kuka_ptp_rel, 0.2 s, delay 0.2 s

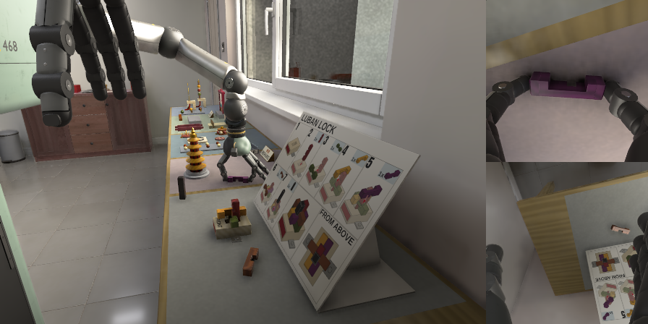R joints 157 61 -129 138 -84 35 68, 352 -300 369, 1 1 -100, 0 100 1, 126, tips 0 -75 145, 23 74 147, 0 74 147, -23 74 147. L joints 81 50 -109 88 -63 -6 115, 521 335 17, 0 1 -100, -97 23 0, 70, tips 0 45 145, 23 -99 133, 0 -42 146, -23 -103 129. Torso joints 720. Base. Camera 471 -603 396, 7 94 -33, 100 -8 -3

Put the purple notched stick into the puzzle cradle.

R: PTP_REL {A1 0.07, A2 0.09, A3 0.00, A4 0.08, A5 -0.05, A6 0.01, A7 0.00}
L: PTP_REL {A1 1.80, A2 0.56, A3 0.06, A4 1.50, A5 -1.75, A6 0.72, A7 -3.24}
L: GRIP(52.5)
L: SET_thumb({thumb_x 0.0, thumb_y -3.5, thumb_z 0.0})
L: SET_index({index_x 0.0, index_y 4.9, index_z 3.9})
L: SET_middle({middle_x 0.0, middle_y 2.8, middle_z -1.1})
L: SET_ring({ring_x 0.0, ring_y 3.1, ring_z 2.0})
